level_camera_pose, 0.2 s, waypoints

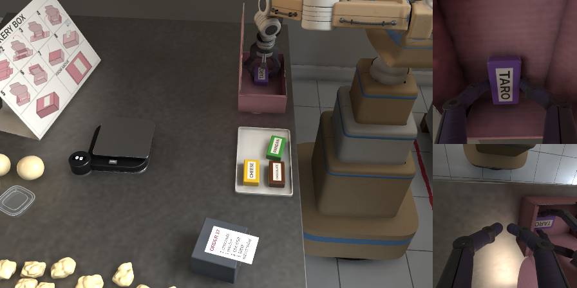R 228 1003 1512, -8 97 -24, -4 -24 -97, 5, tips 0 -11 146, 0 11 146. L 173 1084 1375, 2 98 19, -100 1 5, 41, tips 0 29 146, 0 -28 146. Base. Camera 1114, 1 72 69, 100 -2 0
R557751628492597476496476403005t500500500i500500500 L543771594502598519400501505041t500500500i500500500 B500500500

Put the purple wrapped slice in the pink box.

L543773594501598519400500505040t500501500i500499500
